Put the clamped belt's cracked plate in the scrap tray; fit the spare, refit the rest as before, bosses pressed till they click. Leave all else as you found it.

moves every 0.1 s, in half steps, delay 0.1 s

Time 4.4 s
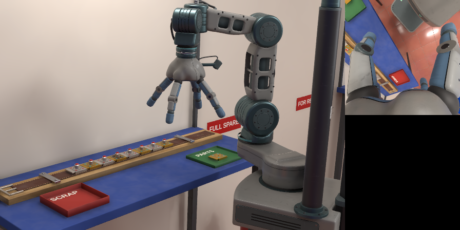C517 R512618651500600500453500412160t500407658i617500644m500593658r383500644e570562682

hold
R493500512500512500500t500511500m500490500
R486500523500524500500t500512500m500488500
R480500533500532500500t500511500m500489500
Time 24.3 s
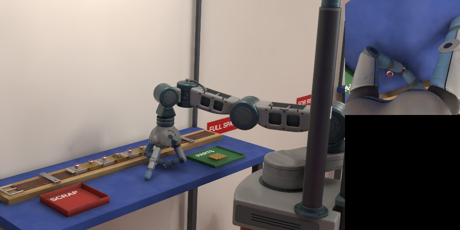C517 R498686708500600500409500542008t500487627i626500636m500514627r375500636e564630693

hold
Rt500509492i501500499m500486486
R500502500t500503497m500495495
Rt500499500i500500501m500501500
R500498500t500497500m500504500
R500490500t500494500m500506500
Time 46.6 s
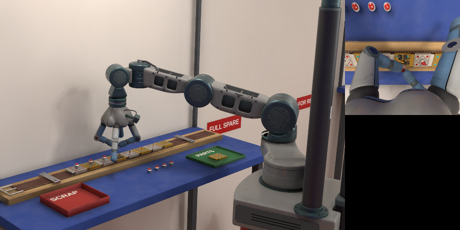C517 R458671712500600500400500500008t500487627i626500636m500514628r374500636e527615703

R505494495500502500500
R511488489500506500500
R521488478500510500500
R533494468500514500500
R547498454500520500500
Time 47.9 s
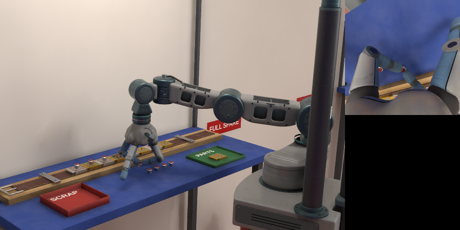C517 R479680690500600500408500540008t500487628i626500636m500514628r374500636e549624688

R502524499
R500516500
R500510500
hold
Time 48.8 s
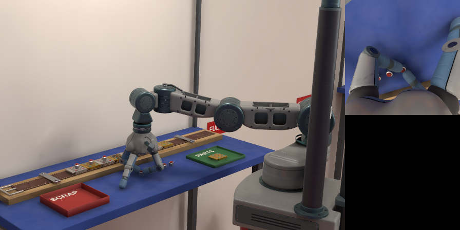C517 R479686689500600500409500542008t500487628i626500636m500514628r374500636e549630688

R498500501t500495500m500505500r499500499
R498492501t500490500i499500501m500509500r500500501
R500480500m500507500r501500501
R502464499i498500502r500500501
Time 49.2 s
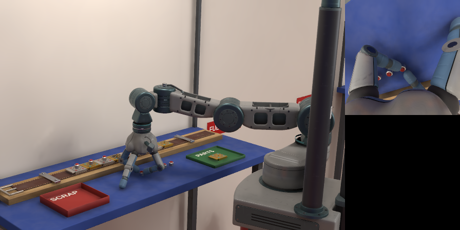C517 R479685689500600501409500542017t500482628i626500636m500518628r376500637e549630688

R500454500t500499500
R500452500
R500456500
R500464500
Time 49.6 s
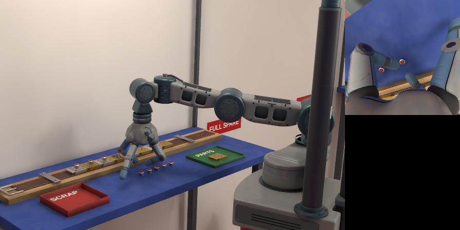C517 R479677689500600500409499542026t500477628i624500637m500522628r376500638e549621688

R500476500
R500488500
hold
hold
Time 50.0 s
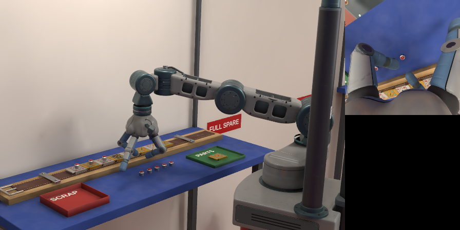C517 R479671689500600500409499542026t500478628i624500637m500523628r376500638e549616688

hold
Rt500498504m500502504
Rt500484519m500516519
Rt500463529m500542530
Rt500441524m500558525
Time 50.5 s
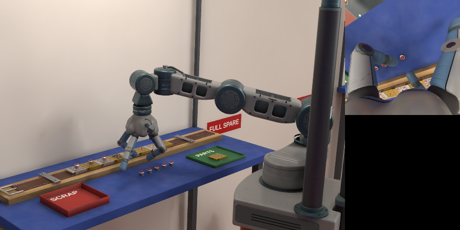C517 R479671689500600500409500542044t500468641i624500637m500531640r376500638e549616688

Rt500449510m500551512
hold
Rt500487498m500518498
Rm500509498
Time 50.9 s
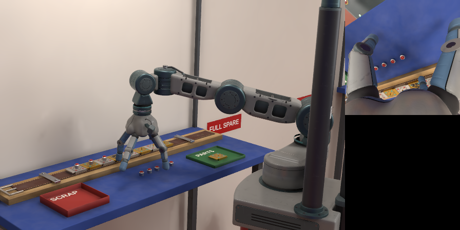C517 R479671689500600500409500542157t500411658i624500637m500587659r376500638e549616688

hold
Rt500504500m500501499
Rt500520506m500487504
Rt500521505m500487504
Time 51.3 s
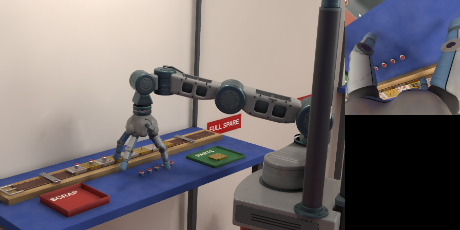C517 R479671689500600500409500542160t500410658i624500637m500593658r376500638e549616688

Rt500520504m500487504
Rt500512501m500487503
Rt500510500m500487503
Rt500508499m500489502
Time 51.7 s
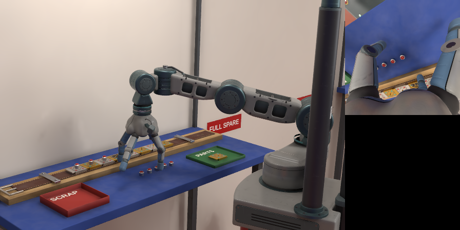C517 R479671689500600500409500542123t500434663i624500637m500576663r376500638e549616688

Rt500508499m500492501
Rt500507498
Rt500507498m500496500
Rt500507498m500497500
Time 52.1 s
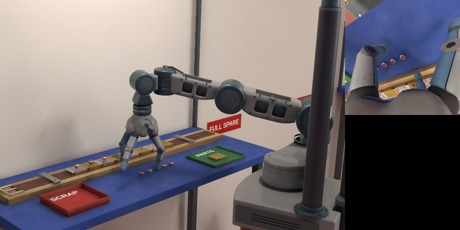C517 R479671689500600500409500542103t500444661i624500637m500567664r376500638e549616688

Rt500508497m500497499
Rt500507497m500497499
R501496504t500510498m500513494
R503488510500502500500m500511494
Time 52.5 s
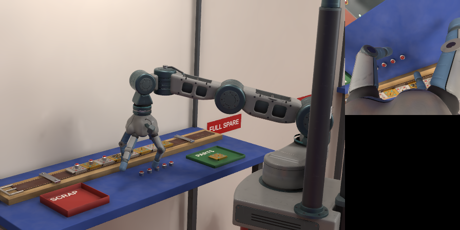C517 R479671689500600500409500542090t500454658i624500637m500563663r376500638e549616688

R506484521500506500500t500506500m500507495
R510486537500508500500t500505500m500496498
R517492560500510500500m500490499
R523498583500512500500m500489500
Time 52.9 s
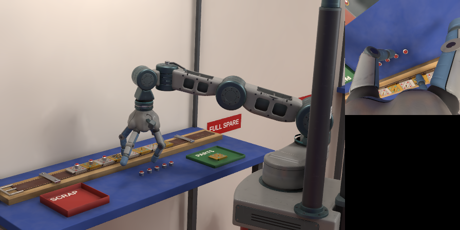C517 R481668695500600500411499546089t500462658i624500637m500570658r376500638e550613690

R527500596500514500500m500488500
R530500600500516500500m500488500
R530498602500516500500m500488500
R529498604500516500500m500488500
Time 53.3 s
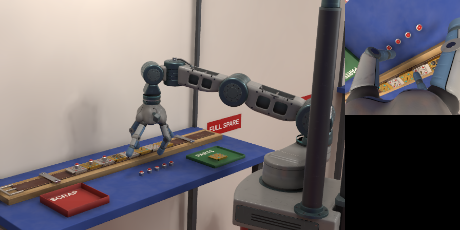C517 R487668715500600500417500555074t500463658i624500637m500556658r376500638e554612698

R529500602500516500500m500488500
R528500600500516500500m500488500
R527500596502516499500t500502499i499500501m500497499
R525500591502514499500t500508497i498500502m500489497r502500502
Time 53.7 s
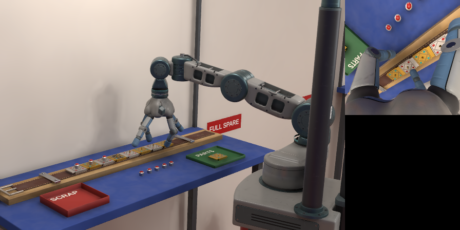C517 R493668737500600500424500565060t500463658i624500637m500542658r376500638e558611709

R520504573500512500500t500502499i500500501m500496499r501500500
R515510552500508500500t500507498i497500503m500485496r502500502
R508516529502506499500t500495502i501500499m500500502r499500499
R503522512i501500499m500502502
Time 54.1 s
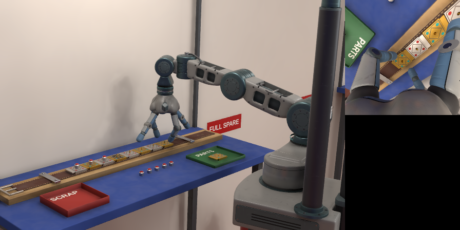C517 R497670751500600499429500570044t500470656i623500639m500533655r377500639e558612717

R500522500
R499518498
R500510500
hold
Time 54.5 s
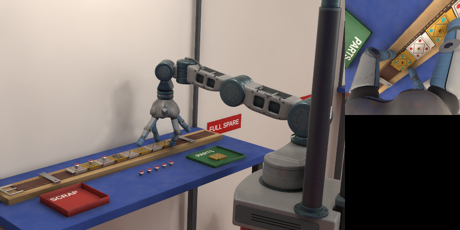C517 R497674752500600500430500571054t500464658i624500638m500537658r376500638e558618718

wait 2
Rt500506500m500495500
hold
Rt500506500m500494500
Rt500506500m500495500
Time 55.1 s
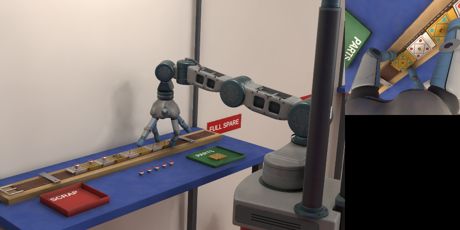C517 R497674752500600500430500571047t500468658i624500638m500534658r376500638e558618718

Rt500506500m500495500
Rt500501500m500498500
Rt500509496i498500502m500485494r502500501
Rt500519490i493500506m500471485r505500504
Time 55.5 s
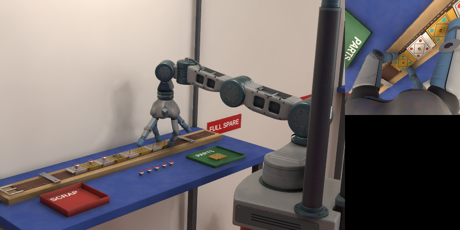C517 R497674752500600500430500571040t500472658i624500638m500530658r376500638e558618718

Rt500523488m500465480r507500506
Rt500517492i493500505m500474486r507500505
Ri493500505r507500505
Rt500516492i493500505m500475486r507500505
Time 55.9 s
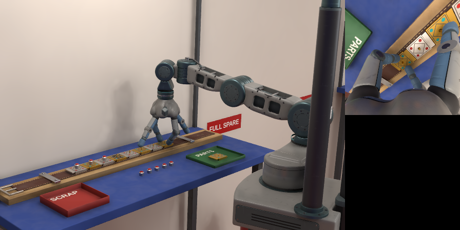C517 R497674752500600500430500571025t500478655i616500645m500522655r383500644e558618718

Ri493500505m500473485r507500505
Rt500517491i493500505m500472484r506500504
R500506500500500500500t500518490i493500505m500472483r507500504e501502489
Rt500519490i493500505m500471482r507500504e500504479
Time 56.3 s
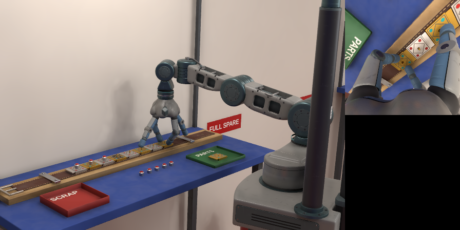C517 R497674752499600500429500571025t500478655i613500647m500522655r391500649e559617718

Rt500520489i493500505m500470481r506500504
Ri493500505r505500503e491516484
R500502500r506500503
R500492500
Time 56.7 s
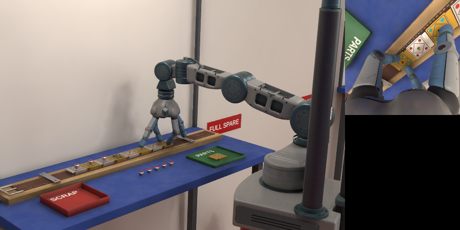C517 R497673752499600500430499571025t500478655i613500648m500522655r398500654e559614714

R501482502i495500503
R500470500
R506466500i498500501r501500501
R522470506500504500500i496500502
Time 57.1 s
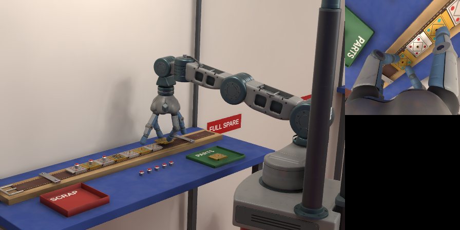C517 R497669752500600500430500571025t500478655i607500651m500522655r402500655e558615713

R546480514500510500500i495500503
R569490522500514500500
R586498526500516500500i496500502
R595500529500516500500e571418488
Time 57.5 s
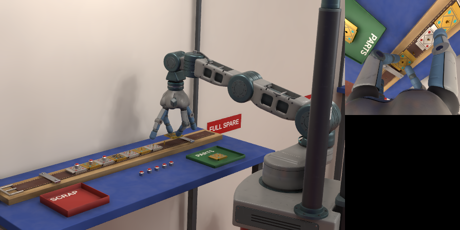C517 R509666755500600500435499576025t500478655i603500654m500522655r402500656e564613713

R600498530500518500500e571402486
R604498529499518498500i498500501e567440487
R602500530499518498500
R598500531500518500500
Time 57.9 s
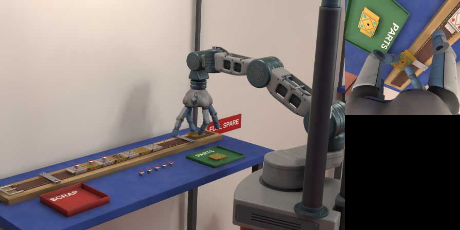C517 R530666761500600500445500584025t500478655i600500655m500522655r402500656e579600710

R597504529500518500500
R600510530500520500500
R591522529500518500500
R575536523499516498500
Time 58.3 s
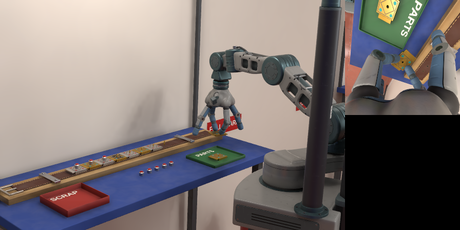C517 R550667768499600501458499591025t500478655i599500655m500522655r402500656e591597709

R554542516499512498500e522500504
R530540510500510500500e513490509
R512534505500506500500e504490507
R502524499e497500505
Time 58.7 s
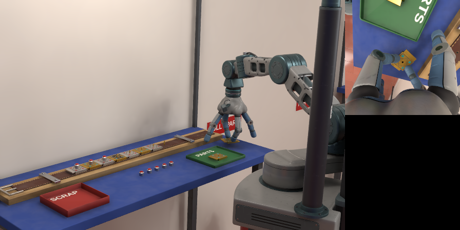C517 R560676771500600500465500594025t500478655i599500655m500522655r402500656e597597710

R500512500e499506498
R500512500e500504500
R500508500e500500500
Re499504498
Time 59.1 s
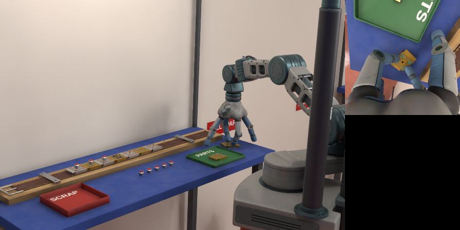C517 R561679771500600500466500594025t500478655i599500655m500522655r402500656e597597711

hold
hold
hold
R500502500t500518491i501500499m500472483r498500499
Rt500506496i510500494m500486492r489500494
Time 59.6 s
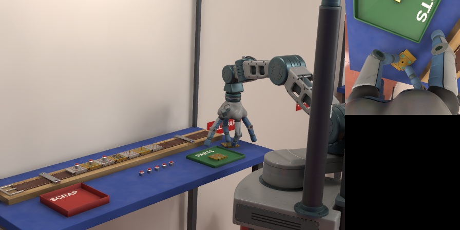C517 R561679771500600500466500594025t500478655i599500655m500522655r402500656e597598710

Rt500491501i520500487m500506500r483500490
Rt500485502i521500486m500515502r477500484
R500490500t500484503i516500488m500518503
R498478499t500489502m500512503
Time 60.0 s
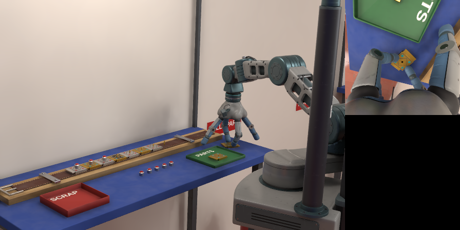C517 R561679771500600500466500594035t500471655i615500645m500526655r386500647e597598710

R493464498500498500500t500497501
R481460493500494500500t500501500m500501500r498500498
R456462483500490500500i501500499
R430468472500486500500m500499500
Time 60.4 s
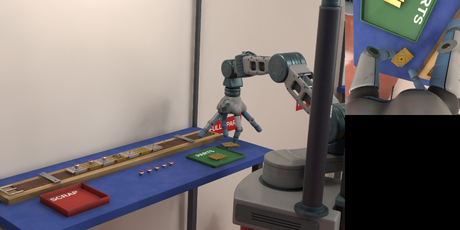C517 R559673770500600500464500593057t500462658i623500639m500538657r377500639e596595710

R413480464500484500500
R406490462500484500500e453508495
R404498462500486500500
R404500462500486500500
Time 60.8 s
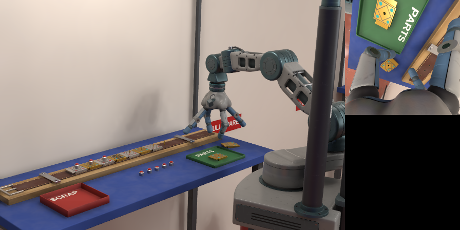C517 R542668763500600500454500589055t500463657i624500638m500537657r376500638e588594708

R402500463500484500500
R402500461500484500500
R404500460500484500500
R406500462501484502500e440520502
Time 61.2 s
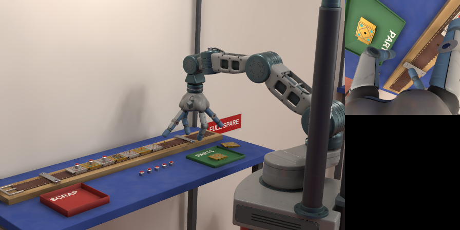C517 R521668755500600500445500583055t500463657i624500638m500537657r376500638e576596709

R404500462501484502500
R404500462500484500500
R409502463500486500500
R421504468501488502500
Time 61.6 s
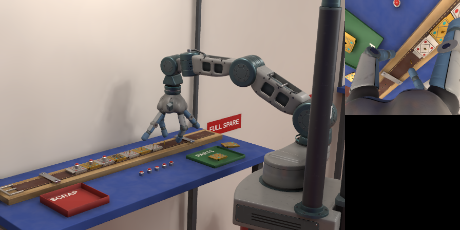C517 R501668747500600500435500576055t500463657i624500638m500537657r376500638e562599709

R444506476501490502500
R465514485500492500500
R481520493
R493524498
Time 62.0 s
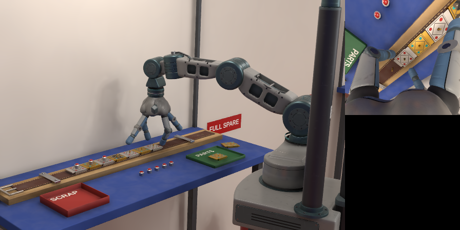C517 R488670742500600500430500571055t500463657i624500638m500537657r376500638e552602709

R501520502
R502514501
hold
hold
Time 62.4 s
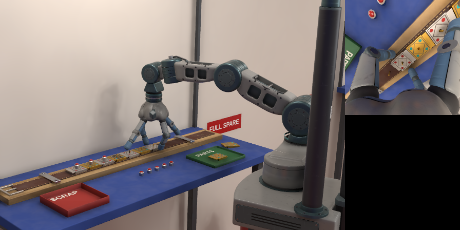C517 R487674742500600500429500571055t500463657i624500638m500537657r376500638e552603709

hold
Rt500505500m500495500
hold
Rt500505500m500495500
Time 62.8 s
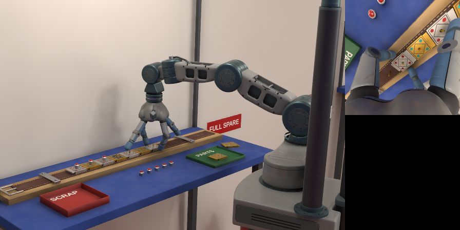C517 R487674742500600500429500571050t500465657i624500638m500535657r376500638e552603709

Rt500505500m500495500
Rt500505500m500495500
Rt500505500m500495500
Rt500504499m500494498
